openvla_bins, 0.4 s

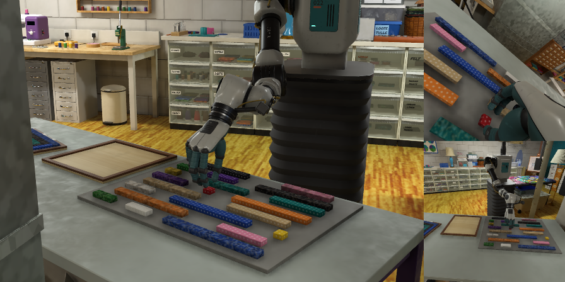R -7 89 1271, -2 97 26, -64 19 -75, 26, tips 15 26 124, 24 68 126, 6 67 125, -10 40 66, -22 39 60. Base. Camera 1316, 0 -96 -27

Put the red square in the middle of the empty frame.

128 140 131 128 128 128 70 128 128 128 128 128 128 128 128 128 128 128 128 128 128 128 128 128 128
